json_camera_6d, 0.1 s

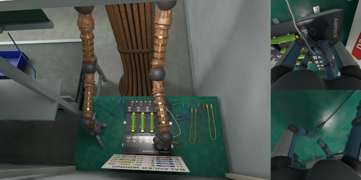R -312 342 1432, 10 39 92, 95 -32 3, 21, tips 0 -20 163, 146 0 157, 0 20 163, -140 0 163. L 190 399 1290, 0 37 93, 51 80 -32, 13, tips 0 17 176, 15 2 175, 0 -16 175, -16 -1 176. Base. Camera 1466, -10 -39 -92
{"right": {"position": [-0.312, 0.342, 1.432], "rotation": [-0.308, -0.862, 0.402, 0.946, -0.323, 0.034], "gripper": 0.021, "thumb": [0.000, -0.020, 0.163], "index": [0.146, 0.000, 0.157], "middle": [0.000, 0.020, 0.163], "ring": [-0.140, 0.000, 0.163]}, "left": {"position": [0.190, 0.399, 1.290], "rotation": [0.861, -0.472, 0.192, 0.509, 0.800, -0.318], "gripper": 0.013, "thumb": [0.000, 0.017, 0.176], "index": [0.015, 0.002, 0.175], "middle": [0.000, -0.016, 0.175], "ring": [-0.016, -0.001, 0.176]}, "base": [0.000, 0.000, 0.000]}

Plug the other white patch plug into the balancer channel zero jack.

{"right": {"position": [-0.312, 0.342, 1.432], "rotation": [-0.308, -0.863, 0.401, 0.946, -0.322, 0.034], "gripper": 0.021, "thumb": [0.000, -0.021, 0.163], "index": [0.147, 0.000, 0.157], "middle": [0.000, 0.020, 0.163], "ring": [-0.146, 0.000, 0.157]}, "left": {"position": [0.190, 0.400, 1.294], "rotation": [0.860, -0.473, 0.191, 0.510, 0.799, -0.318], "gripper": 0.038, "thumb": [0.000, 0.028, 0.179], "index": [0.029, 0.000, 0.179], "middle": [0.000, -0.028, 0.179], "ring": [-0.029, 0.000, 0.179]}, "base": [0.000, 0.000, 0.000]}
